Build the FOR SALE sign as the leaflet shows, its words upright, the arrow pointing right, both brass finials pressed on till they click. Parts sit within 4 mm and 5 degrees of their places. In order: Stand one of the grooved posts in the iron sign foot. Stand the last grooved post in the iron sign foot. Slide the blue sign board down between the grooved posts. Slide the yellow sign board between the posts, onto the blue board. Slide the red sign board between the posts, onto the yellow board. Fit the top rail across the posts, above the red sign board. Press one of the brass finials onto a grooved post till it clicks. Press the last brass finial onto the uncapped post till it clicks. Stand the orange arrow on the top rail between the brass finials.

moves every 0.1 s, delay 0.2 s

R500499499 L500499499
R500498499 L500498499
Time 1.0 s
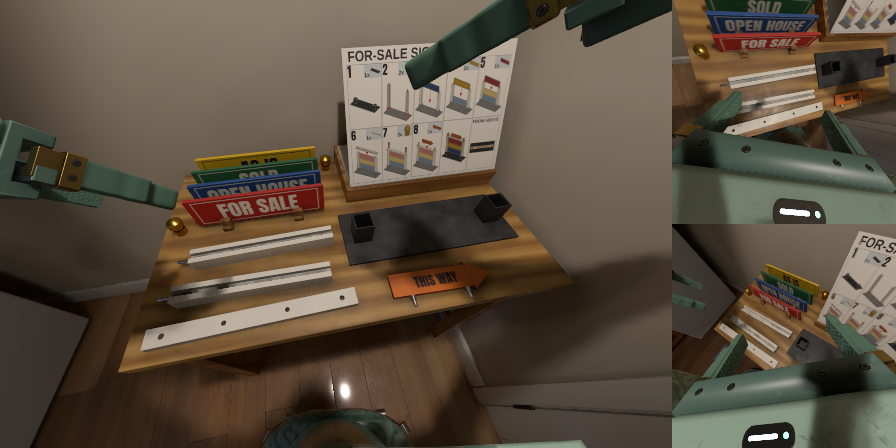C553 R521517311438565544557500582110e610527284 L441543291530584545595478479110e367538254 E498553

R500494498e501494497 L500494499e499493497
R500489498e502487494 L500489499e499487493
R500483497501500500500e502482491 L500483498501500500500e499481491
R501479498e501479491 L500480497e500478491
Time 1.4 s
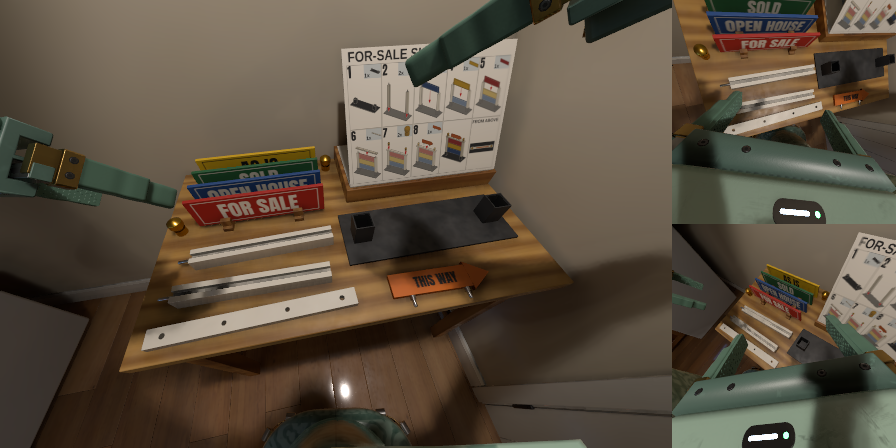C553 R521516311438565544557500582110e610527284 L441542292530584545595478479110e367538254 E498553

R500475499e500477492 L500476498e501477494
R500475499e499476492 L500475499e502476495
R500477498e499477492 L500477499e502477494
R500479499e500479491 L500479499e501478493
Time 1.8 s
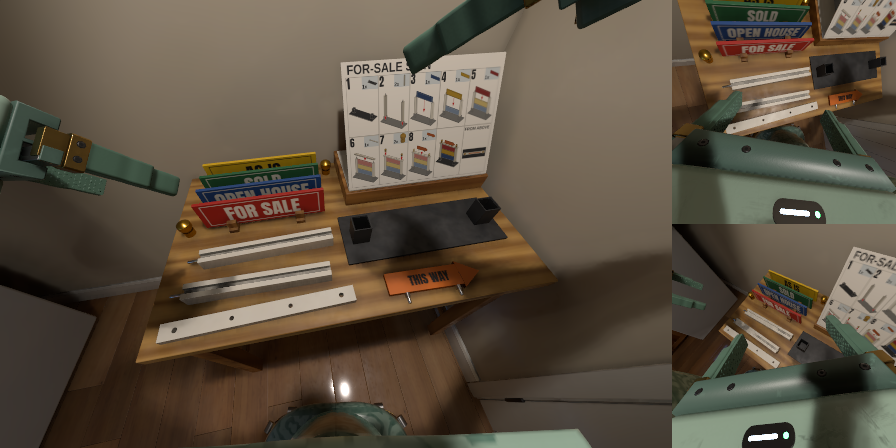C553 R521515315438564544557500582110e610526285 L440541295530584545595478479110e367537255 E498553

R500479499e500479492 L500480499e501479493
R500480500e500480492 L500480500e501479494
R500481499e500481493 L501481500e501481494
R500479499e500479492 L501479500e502479494
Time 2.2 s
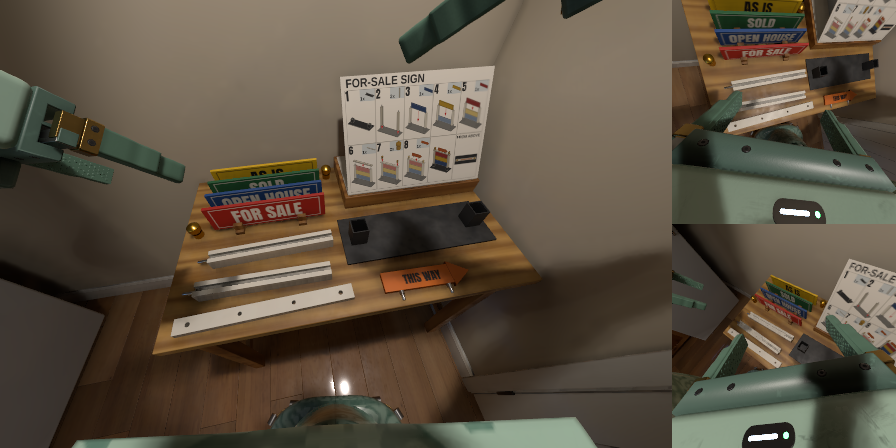C553 R520514319438565544557500582110e610524286 L440541299530584545595478479110e367536257 E498553

R500477499e500477492 L500477499e501476493
R500479499e499478493 L500478499e501478494
R500480500e500479493 L500480500e501479494
R500480500e500479493 L500481500e501480494
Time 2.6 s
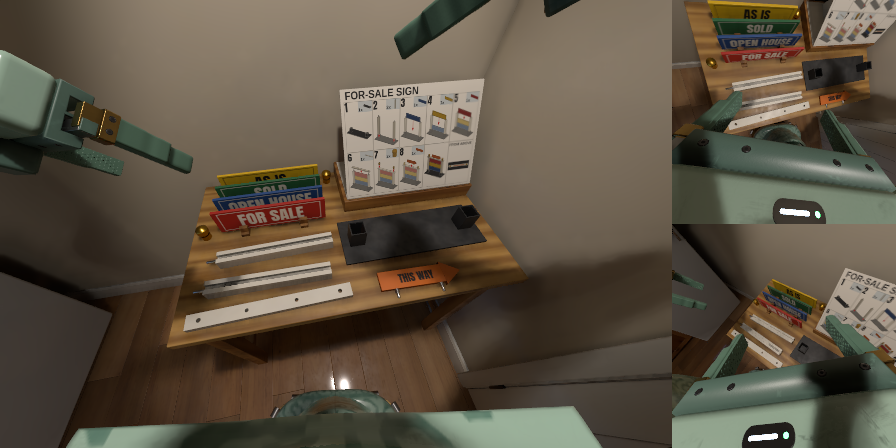C553 R520515324438565544557500582110e609525287 L440541304530584545595478479110e368536259 E498553

R500479500e499479494 L500478499e501479494
R500477500e499477494 L500476499e502477495
R500478500e499477493 L500478500e501477494
R500477500e499477493 L500478500e501477494
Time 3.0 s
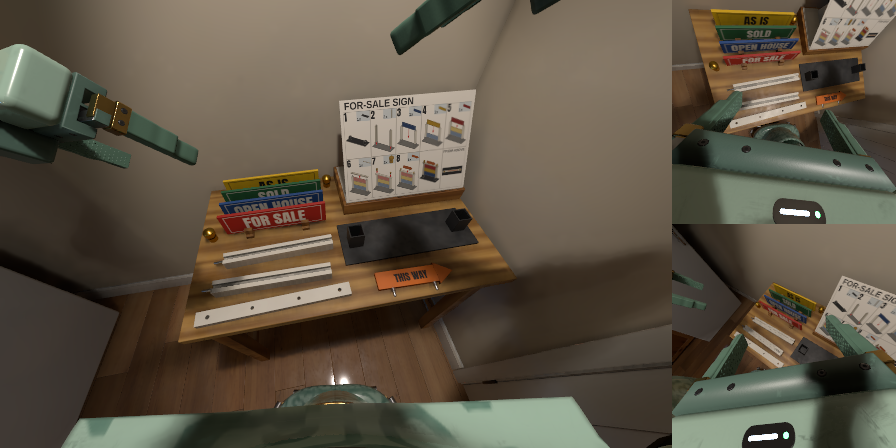C553 R520515328438565544557500582110e609525289 L440542308530584545595478479110e368536261 E498553

R500477500e499476493 L500477500e501476494
R500476499e499475493 L500476500e501475495
R501478499e499477494 L500479499e501477495
R501479500e499479495 L500479499e501479496
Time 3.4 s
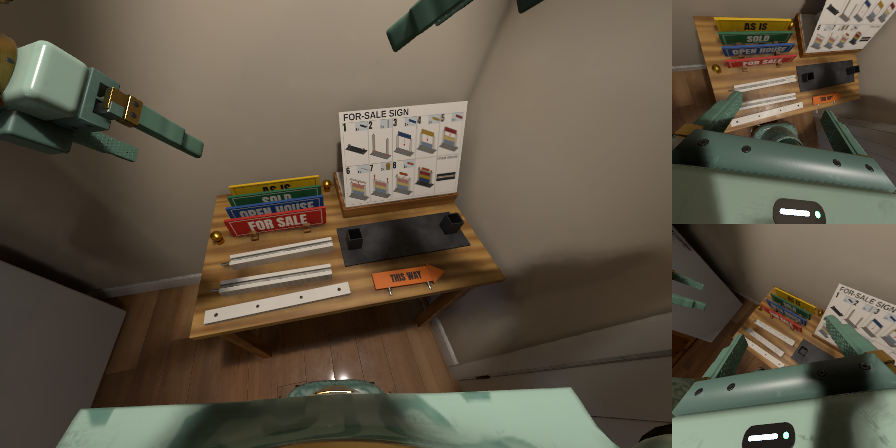C553 R520516333438565544557500582110e608526290 L440542313530584545595478479110e368537263 E498553

R500481501e499480495 L500481500e501480496
R500480501e499478495 L500479501e502478497
R500480500e499478495 L500479500e501478496
R500481500e499479496 L500481500500500500500e501479496
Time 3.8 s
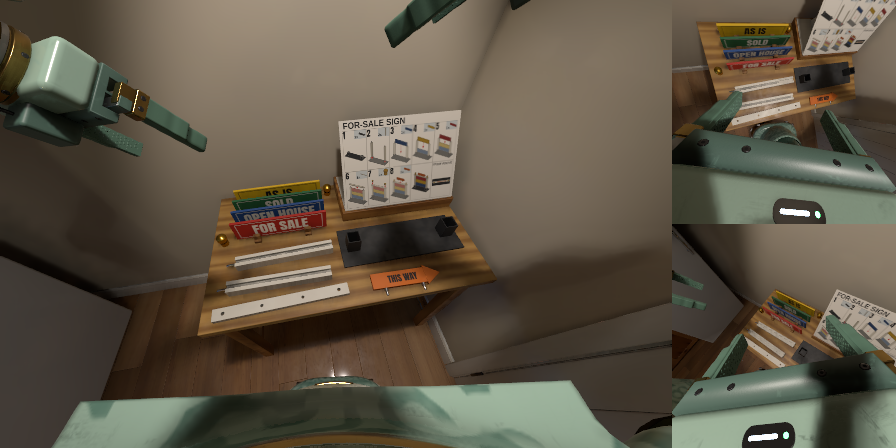C553 R520516336438565544557500582110e608525291 L440542316530584545595478479110e369536265 E498553

R500484500e500481496 L500485500e501481496
R500488501e501485496 L500489500e500484495
Re501491497 L500493500
R500498500499500500500 L500497500500500500500
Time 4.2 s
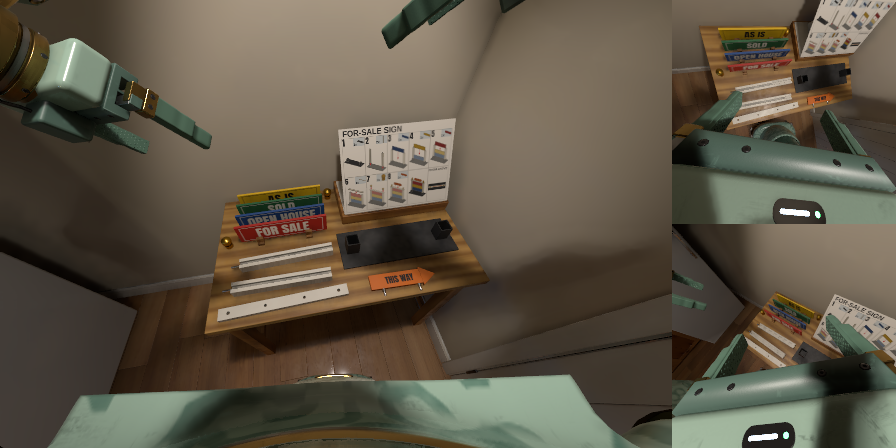C553 R520517339438565544557500582110e607525292 L439544319530584545595478479110e369536266 E498553

hold
R500498500500500500500
hold
hold
